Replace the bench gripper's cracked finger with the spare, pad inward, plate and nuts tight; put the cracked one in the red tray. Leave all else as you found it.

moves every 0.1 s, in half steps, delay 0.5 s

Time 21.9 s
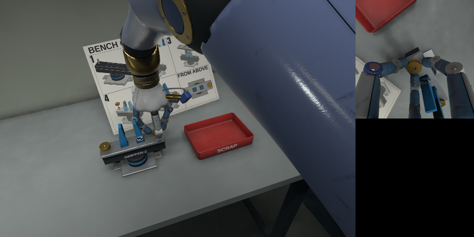C539 R480598361500600500432500427031t500477646i521512647m480511646e511505291

R502494501t500513494i482490489m517490490
R502494501t500509496i486492493m513493493
R500496500t500508497i487492493m514493493
hold
hold
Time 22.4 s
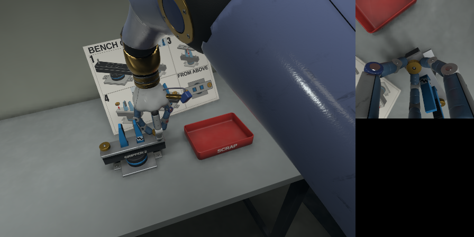C539 R481598361500600500432500427024t500478646i516510647m483509647e511505291

R500490500
R500480500500502500500
R500470500500508500500
R501464498500516500500
R503454488500528500500
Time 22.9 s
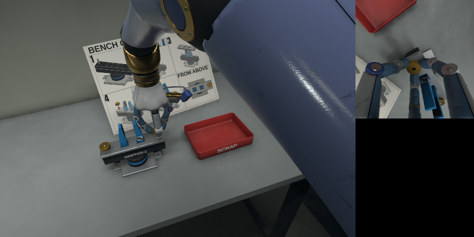C539 R481597361500600500432500427022t500479646i515509646m484509646e511505291

R504452478500536500500
R506474460498540499500t500510496m515494493
R509504449498544499500t500511495i485491491m517493491
R511536435500550500500t500513494i483490490m518492490e492474450
R512558424500554500500i482489489m519491489
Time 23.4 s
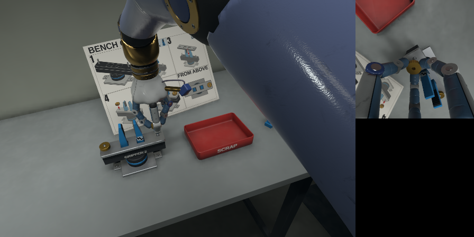C539 R481590361500600500426500433022t500479646i516509646m484509646e512502289

R511578426499536498500
R510590439499514498500
R508594461
R503586480
R502566494
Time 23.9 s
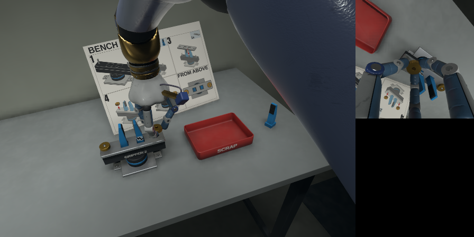C539 R483590348499600500405499468022t500479645i516509646m484509646e512494277

R500544500
R500520500
R502508499t500507497i489494494m510493494
Rt500509497i487493493m511491493
Rt500509496i486492492m513491492
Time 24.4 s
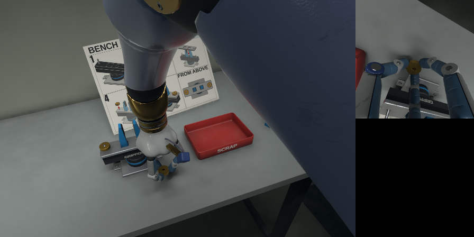C539 R484613336500600500402500479022t500479645i516509646m485509646e507499279

Rm513491492
R500514500
R500518500
R500500500
hold
